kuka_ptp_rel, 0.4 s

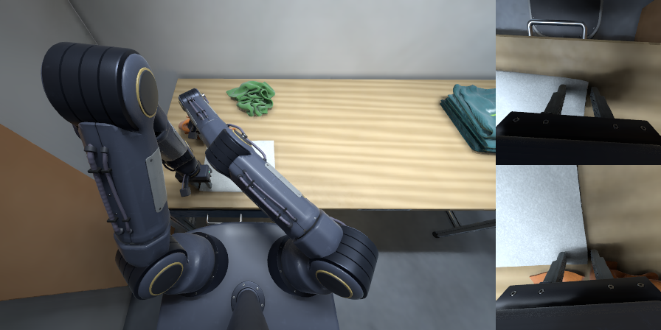R joints -49 93 -47 32 29 79 36, 546 167 822, -1 -12 -99, 8 99 -12, 42. L joints -37 39 -44 131 36 22 -36, 332 175 823, 0 -12 -99, 4 99 -12, 42. Torso joints 499. Base. Head 0 60. Camera 39 2 1495, 49 0 -87, 0 -100 0

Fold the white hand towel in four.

R: PTP_REL {A1 0.05, A2 0.42, A3 0.16, A4 0.24, A5 0.01, A6 -0.64, A7 0.01}
L: PTP_REL {A1 1.04, A2 0.36, A3 1.01, A4 0.08, A5 0.50, A6 -0.82, A7 -0.58}
